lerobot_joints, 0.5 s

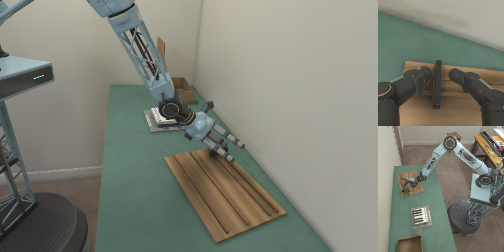R joints 7 56 21 101 -15 -23 63, 902 202 81, 69 36 -63, 58 -80 18, 23, tips 0 -24 176, 30 125 157, 0 22 178, -30 125 157. Torso joints 579. Base. Camera 879 -593 555, -12 87 -47, 98 18 10
{"j1.pos": 7.1, "j2.pos": 56.5, "j3.pos": 21.0, "j4.pos": 101.4, "j5.pos": -15.0, "j6.pos": -22.8, "j7.pos": 62.9, "grip.pos": 15, "thumb_x.pos": 0.0, "thumb_y.pos": -24.2, "thumb_z.pos": 175.8, "index_x.pos": 30.3, "index_y.pos": 124.9, "index_z.pos": 156.6, "middle_x.pos": 0.0, "middle_y.pos": 21.7, "middle_z.pos": 178.2, "ring_x.pos": -30.3, "ring_y.pos": 125.0, "ring_z.pos": 156.5, "t1.pos": 579.4, "forward.pos": 0.0, "left.pos": 0.0, "turn_left.pos": 0.0}

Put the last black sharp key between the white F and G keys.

{"j1.pos": 7.2, "j2.pos": 59.3, "j3.pos": 20.8, "j4.pos": 100.3, "j5.pos": -16.4, "j6.pos": -24.1, "j7.pos": 62.7, "grip.pos": 15, "thumb_x.pos": 0.0, "thumb_y.pos": -24.3, "thumb_z.pos": 175.8, "index_x.pos": 30.3, "index_y.pos": 125.5, "index_z.pos": 155.9, "middle_x.pos": 0.0, "middle_y.pos": 22.2, "middle_z.pos": 178.2, "ring_x.pos": -30.3, "ring_y.pos": 125.0, "ring_z.pos": 156.5, "t1.pos": 579.0, "forward.pos": 0.0, "left.pos": 0.0, "turn_left.pos": 0.0}
